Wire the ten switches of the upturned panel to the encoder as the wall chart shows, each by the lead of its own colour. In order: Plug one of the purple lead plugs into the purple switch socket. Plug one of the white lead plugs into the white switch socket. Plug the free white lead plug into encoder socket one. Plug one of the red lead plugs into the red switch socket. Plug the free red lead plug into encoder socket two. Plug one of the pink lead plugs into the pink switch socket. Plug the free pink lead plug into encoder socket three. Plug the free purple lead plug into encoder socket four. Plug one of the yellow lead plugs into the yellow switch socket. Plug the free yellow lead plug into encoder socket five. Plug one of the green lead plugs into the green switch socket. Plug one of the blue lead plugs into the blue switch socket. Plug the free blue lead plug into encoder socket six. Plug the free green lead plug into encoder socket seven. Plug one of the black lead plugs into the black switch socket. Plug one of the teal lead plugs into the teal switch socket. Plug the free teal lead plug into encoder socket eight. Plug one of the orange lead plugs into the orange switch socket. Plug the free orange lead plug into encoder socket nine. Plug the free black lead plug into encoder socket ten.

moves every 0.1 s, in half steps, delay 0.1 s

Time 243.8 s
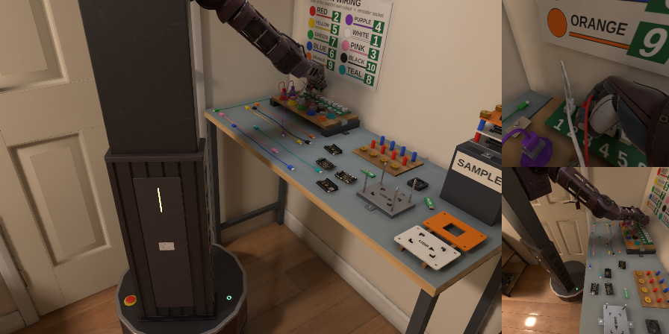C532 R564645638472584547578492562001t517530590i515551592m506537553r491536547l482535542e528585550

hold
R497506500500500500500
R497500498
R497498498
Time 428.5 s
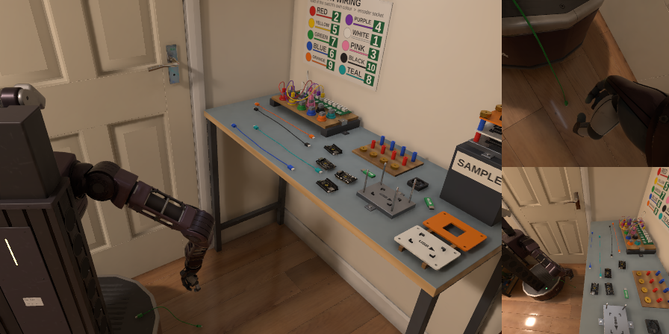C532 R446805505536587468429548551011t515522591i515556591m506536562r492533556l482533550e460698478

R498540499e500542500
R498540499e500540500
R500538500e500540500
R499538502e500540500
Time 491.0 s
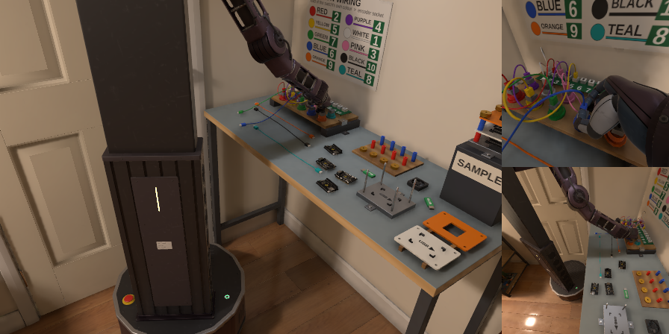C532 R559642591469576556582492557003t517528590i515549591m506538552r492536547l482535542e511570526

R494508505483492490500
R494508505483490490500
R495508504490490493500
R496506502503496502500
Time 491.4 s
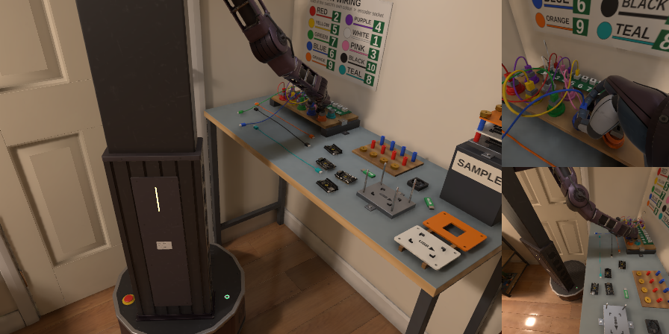C532 R559643591470583548579493561003t517528590i516549592m506538552r492536547l482535542e513569525

R497506500515502510500
R496508499518510513500
R496508499513514509500
R494506501502510501500
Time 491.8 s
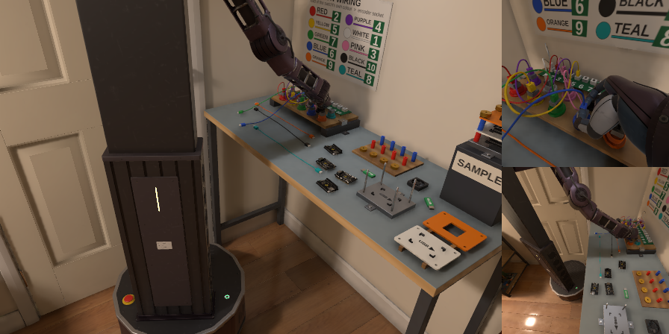C532 R559643591467578554579492560003t517528590i516549592m506538552r492536547l482535542e512569529

R495506504493502495500
hold
hold
hold
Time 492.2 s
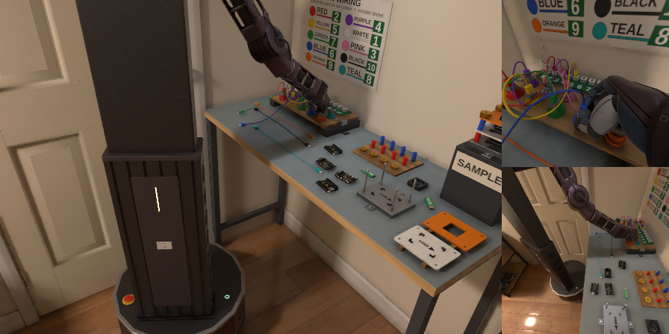C532 R559643591470578554581492558003t516528590i516549592m506538552r492536547l482535542e511570527

R496502502t499513493i502487493
R497498500500500500500t500501500i500499500
Rt500498500i500502500
Rt500496500i500504500
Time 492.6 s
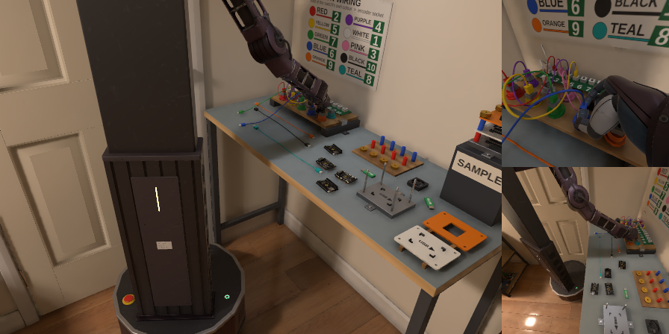C532 R559643591469578554581492558003t516528590i516550592m506538552r492536547l482535542e511570526

R497498500
Rt500498500
R503494495i499501500m500499503r500500501l500500502
R508490489t499499501i499502500m500499505r500498505l500499503e513492489
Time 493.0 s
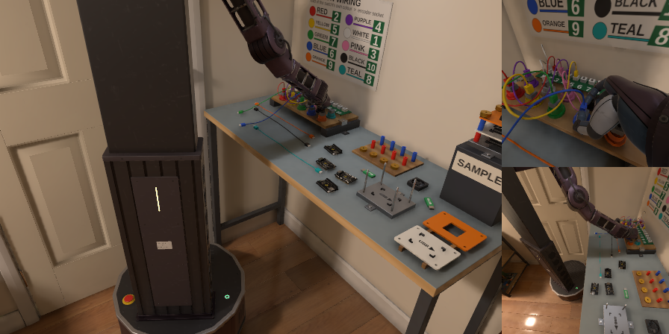C532 R559643591469578554581492558008t516525590i516553592m506538552r492536547l482535542e511570526

R515480476m500500506r500499504l501498505
R516476470m500500505r500499506l500499503
R512480476t499500500m499500505l501498503e499498484
Rr500499504l500499502e484512508
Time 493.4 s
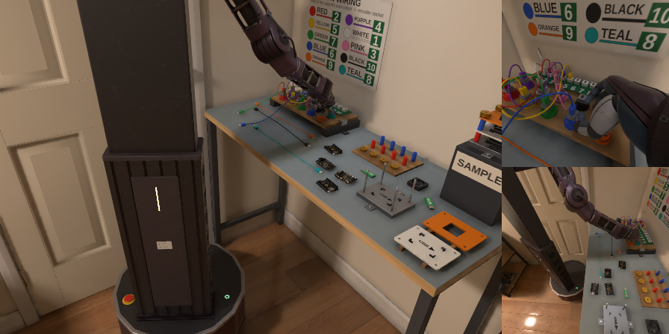C532 R563640586470578554581492558009t515524591i515555592m506537559r492534552l482534547e513568521

Rr500500502l500499502e475520524
Rm500500501e475520529
Rr500500501l500500501e477518533
Rl500500501e477516535
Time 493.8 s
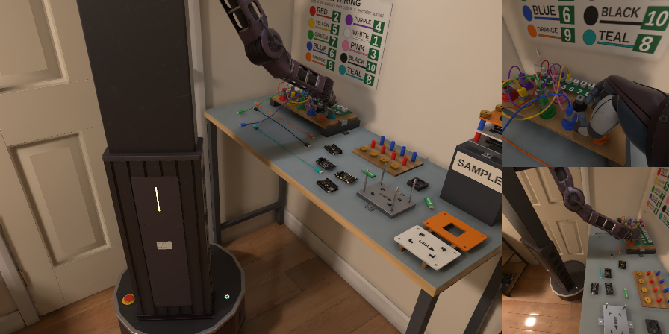C532 R563639586469578555581492558009t515524590i515555592m505537562r492534555l482533549e509571524

Re479514539
R499498502e484510543
Re488506545
Re490504545
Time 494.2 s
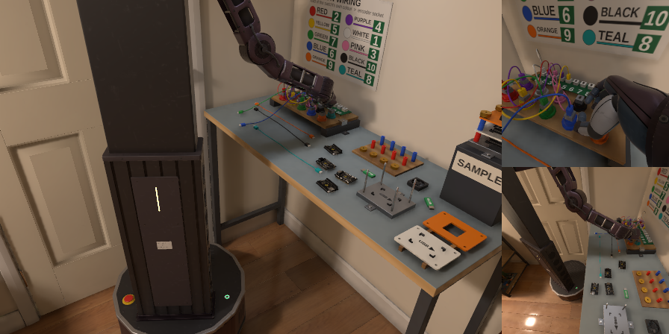C532 R563639586470578555581492557009t515524590i515555592m505537562r492534556l482533550e504574531

Re494500547
Re498496548
Re504492547
Re508490545
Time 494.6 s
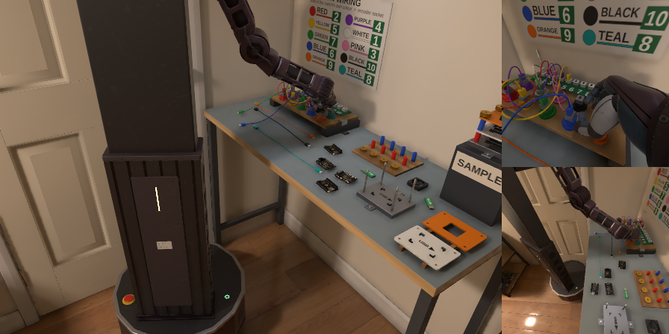C532 R563639586470578555581491557009t515524590i515555592m505537562r492534556l482533550e502574540

R500496497501502498500t500498500i500501499e506492541
R503480482502506494500
R501466471504512488500
R492472470511524478500
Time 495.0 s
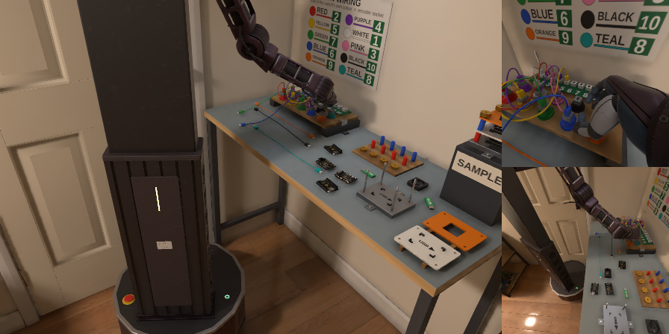C532 R564637583473578556583489555011t515523590i515556591m505537562r492534556l482533550e501573548

R480488476517536473500
R472504485519542469500
R468512490522544469500
R465518495522544472500
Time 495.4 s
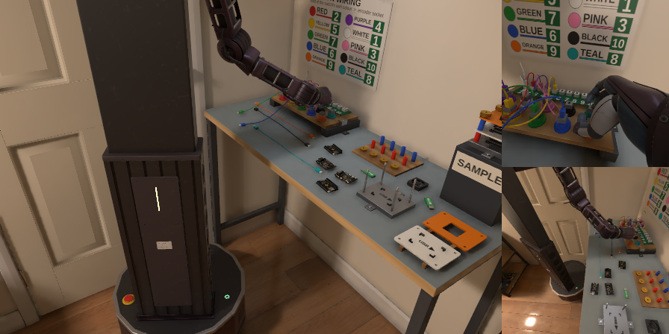C532 R561635579502574568589468532012t515522590i515556591m505537562r492534556l482533550e487577552

R462524498523544477500
R457528502526548484500
R456530503526548491500
R453530511523546506500
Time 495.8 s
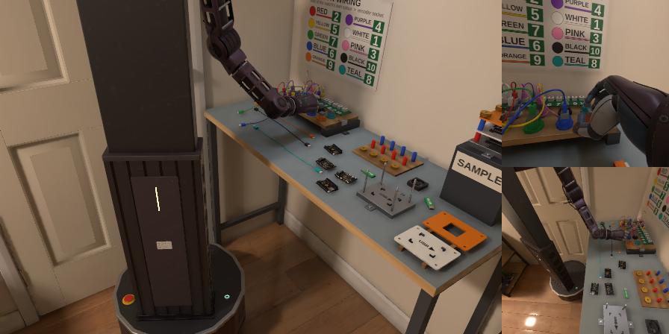C532 R554639579535559573588453496012t515522590i515556591m505537562r492534556l482533550e478577557

R455530515518542520500
R459524520512536535500
R465518522505528545500e467464575
R472510522497520549500e480452584
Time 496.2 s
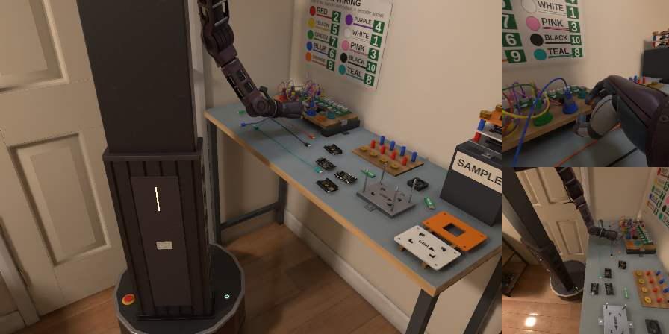C532 R546645582545558568589470467012t515522590i515556591m505537562r492534556l482533550e473574565

R476510517490516552500e500446583
R477508515486512554500e511442579
R477506515485510553500e516444568
R475502514480508552500e517446559
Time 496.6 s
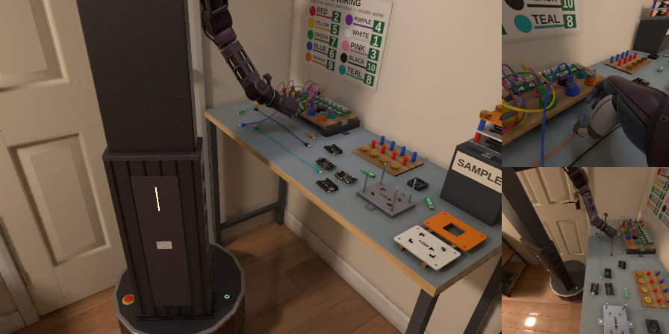C532 R541647586528575560591500458012t515522590i515556591m505537562r492534556l482533550e471564581

R476500513477508550500e521448549
R474500513475508549500e526452543
R474502513475508546500e529456535
R473500510475506539500e528462527
